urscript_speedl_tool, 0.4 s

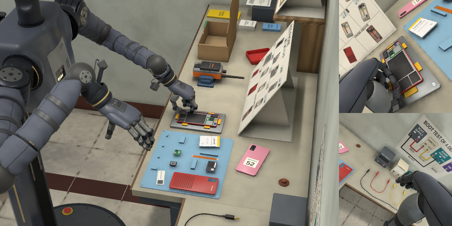R -144 973 1154, 0 100 0, 97 0 -23, 96, tips 15 -12 123, 21 106 124, 4 106 125, -13 107 122, -28 104 102. L 7 1325 1715, 0 100 0, -97 0 25, 5, tips 17 -32 106, 18 -61 108, 6 -43 70, -10 -40 62, -22 -40 56. Base. Camera 1339, -2 61 79, 100 4 0

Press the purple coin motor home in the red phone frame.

speedl(in_tool([0.000, 0.000, 0.000, 0.00, 0.00, 0.00]), a=5) # right
rq_move(0) # right
set_thumb([0.000, 0.000, 0.000]) # right
set_index([0.000, 0.000, 0.000]) # right
set_middle([0.000, 0.000, 0.000]) # right
set_ring([0.000, 0.000, 0.000]) # right
set_little([0.000, 0.000, 0.000]) # right
speedl(in_tool([0.001, 0.007, -0.016, 0.00, 0.00, 0.00]), a=5) # left
rq_move(244) # left
set_thumb([0.000, 0.000, 0.000]) # left
set_index([0.000, 0.000, 0.000]) # left
set_middle([0.000, -0.003, 0.005]) # left
set_ring([0.000, 0.000, 0.005]) # left
set_little([-0.001, 0.000, 0.006]) # left
set_base([0.000, 0.000, 0.000])
